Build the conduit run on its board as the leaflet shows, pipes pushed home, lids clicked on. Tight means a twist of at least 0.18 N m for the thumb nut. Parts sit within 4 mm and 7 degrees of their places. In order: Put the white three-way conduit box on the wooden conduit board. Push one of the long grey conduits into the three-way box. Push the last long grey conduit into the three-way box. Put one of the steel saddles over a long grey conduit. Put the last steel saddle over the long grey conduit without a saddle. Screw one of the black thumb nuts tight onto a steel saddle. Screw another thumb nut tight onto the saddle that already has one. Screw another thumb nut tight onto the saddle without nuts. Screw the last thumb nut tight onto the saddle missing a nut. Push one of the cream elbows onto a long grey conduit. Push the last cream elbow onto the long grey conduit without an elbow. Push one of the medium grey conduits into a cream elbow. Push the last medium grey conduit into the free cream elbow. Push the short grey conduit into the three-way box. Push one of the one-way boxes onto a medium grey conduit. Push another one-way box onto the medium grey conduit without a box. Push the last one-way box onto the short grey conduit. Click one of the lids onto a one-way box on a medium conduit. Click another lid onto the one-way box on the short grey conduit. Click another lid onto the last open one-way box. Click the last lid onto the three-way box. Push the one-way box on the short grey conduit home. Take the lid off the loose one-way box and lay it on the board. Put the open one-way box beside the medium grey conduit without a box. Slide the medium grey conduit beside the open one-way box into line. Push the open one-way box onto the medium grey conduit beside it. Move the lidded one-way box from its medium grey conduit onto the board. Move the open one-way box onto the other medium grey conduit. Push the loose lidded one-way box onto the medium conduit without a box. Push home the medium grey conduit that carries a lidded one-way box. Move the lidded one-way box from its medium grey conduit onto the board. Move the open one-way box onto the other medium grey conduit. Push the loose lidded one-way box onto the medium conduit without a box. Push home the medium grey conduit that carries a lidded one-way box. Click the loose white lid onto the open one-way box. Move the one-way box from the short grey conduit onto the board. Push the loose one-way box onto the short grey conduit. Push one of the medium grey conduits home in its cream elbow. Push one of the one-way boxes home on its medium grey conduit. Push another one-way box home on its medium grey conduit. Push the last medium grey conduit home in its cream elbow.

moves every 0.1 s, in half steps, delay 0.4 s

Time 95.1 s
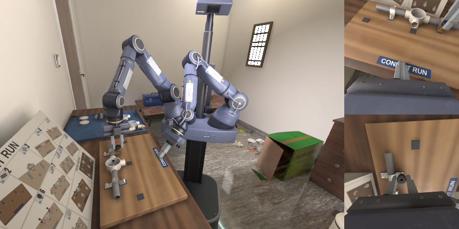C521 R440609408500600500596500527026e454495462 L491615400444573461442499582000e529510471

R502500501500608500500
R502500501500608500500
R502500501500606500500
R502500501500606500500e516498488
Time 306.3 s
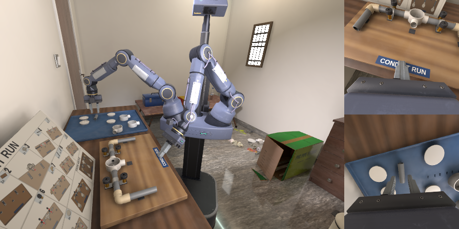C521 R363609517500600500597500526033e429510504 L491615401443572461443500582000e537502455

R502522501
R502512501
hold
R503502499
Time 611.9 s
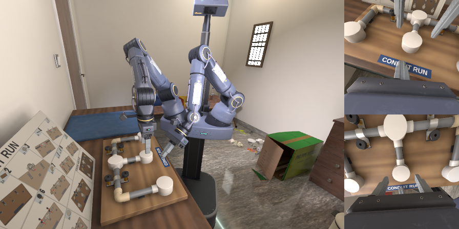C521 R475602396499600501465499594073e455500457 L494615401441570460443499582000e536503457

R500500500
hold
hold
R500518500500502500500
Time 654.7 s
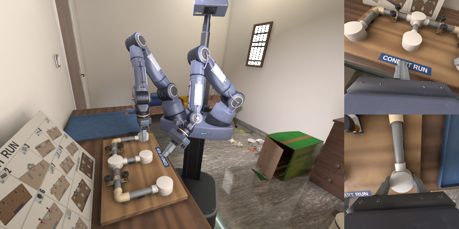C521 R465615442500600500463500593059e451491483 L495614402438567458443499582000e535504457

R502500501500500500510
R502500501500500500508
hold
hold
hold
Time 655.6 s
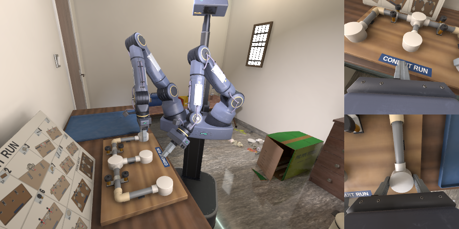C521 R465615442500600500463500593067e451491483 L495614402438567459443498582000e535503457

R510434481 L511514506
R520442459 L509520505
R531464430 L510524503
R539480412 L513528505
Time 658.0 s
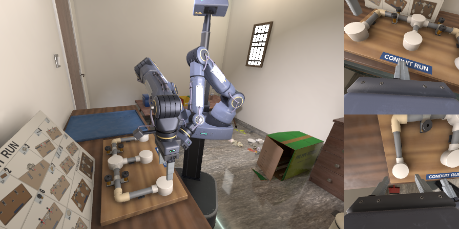C521 R499601356500600500464500593073e474523427 L497614402436564457443498582000e534505457

hold
hold
R500500500
hold
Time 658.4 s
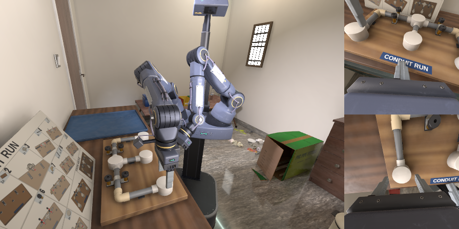C521 R499604355500600500464500593073e474524426 L497614402436564457443498582000e534505457

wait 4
R499498502
hold
hold
R499518502
R498538504
R499544502
R500538500
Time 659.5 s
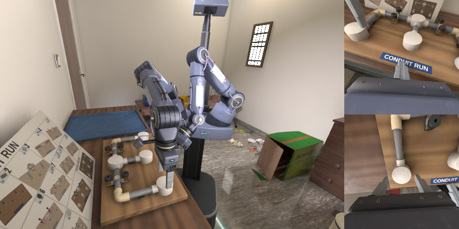C521 R499604356500600500464500593073e474524427 L497614402436564457443498582000e534505457

R500526500
R501514503
R501506503
R500504500
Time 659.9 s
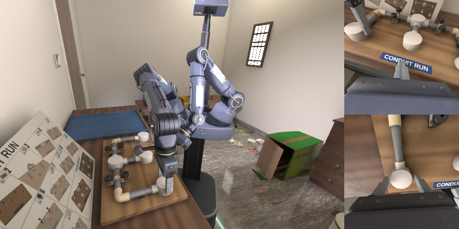C521 R499613356500600500464500593073e474527425 L497614402436564457443498582000e534505457

hold
R500500500500500500460
R502498501500500500460
R502498501500500500460
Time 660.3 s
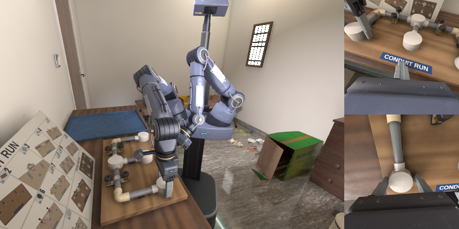C521 R499615356500600500464500593073e474528425 L497614402436564457443498582000e534505457

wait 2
R499500502500500500460
R499500502500500500490
R500500500500500500490
R500500500500500500490
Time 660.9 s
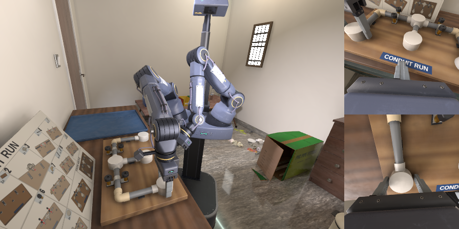C521 R499615356500600500464500593060e474528425 L497614402436564457443498582000e534505457

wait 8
R500498500
R498498499500498500500
hold
hold
hold
hold
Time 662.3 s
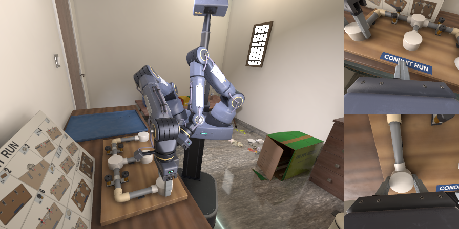C521 R498615356500600500463500593059e474528425 L497614402436564457443498582000e534505457

hold
hold
R497500501
hold
R500500500 L500500500500500500500
hold
R501498503
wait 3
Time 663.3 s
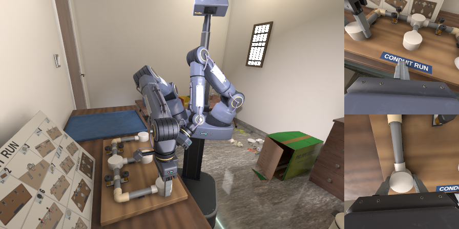C521 R498615355500600500463500593059e473529425 L497614402435563457443498582000e534505457

R502500501500500500510
R502500501500500500508
L501500503
hold
R501498503
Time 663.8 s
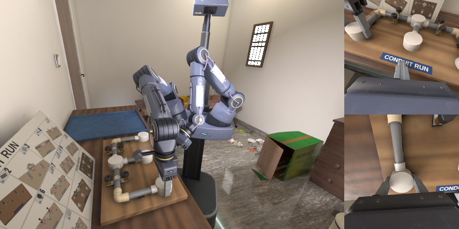C521 R498615356500600500463500593059e473528425 L497614402436564457443498582000e534505457

R501480503
R501454503
R488432496
R470424488
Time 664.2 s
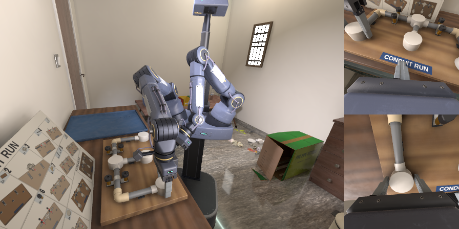C521 R498615355500600500463500593067e473528425 L497614402436564457443498582000e534505457

R448430479
R431448472501500503466
R435474474
R450496480
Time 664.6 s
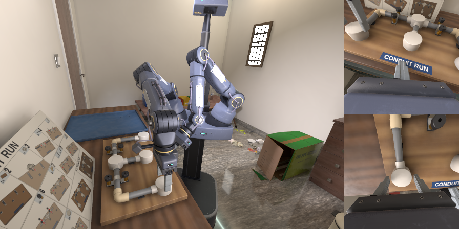C521 R496604355500600500463500593067e473523427 L497614402436564457443498582000e534505457

R468520487
R485542494
R497544501
R501528503
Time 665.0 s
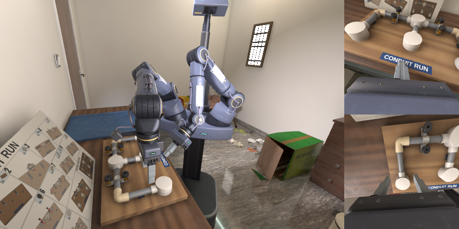C521 R481595349500600500463500593044e471527426 L497614402436564457443498582000e534505457

R502514501
R504506502
hold
R501500503
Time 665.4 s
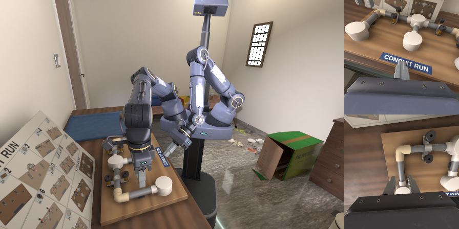C521 R479603348499600500463500593033e470531425 L497614402436564457443498582000e534505457

hold
hold
hold
hold
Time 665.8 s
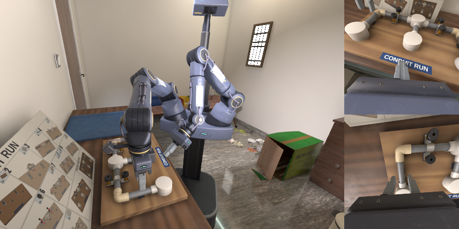C521 R479604348499600500463500593033e470531425 L497614402436564457443498582000e534505457

hold
R504498502
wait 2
R504518502
R504536500
R504542502
R502536501498500499500
R501524503
R501514503
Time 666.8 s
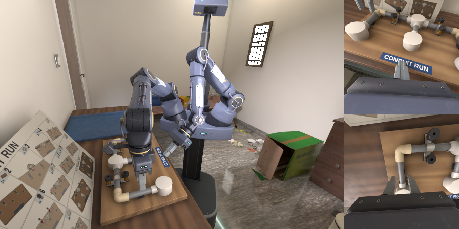C521 R480607348499600500463500593033e470533424 L497614402436564457443498582000e534505457

hold
R502502501
R502500501500500500467
hold
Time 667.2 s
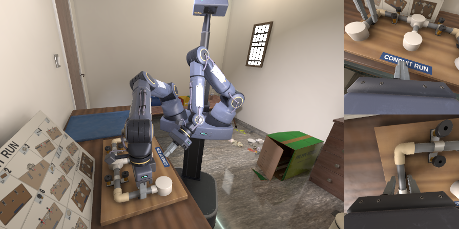C521 R480614348500600500463500593033e470535423 L497614402436564457443498582000e534505457

hold
hold
hold
hold
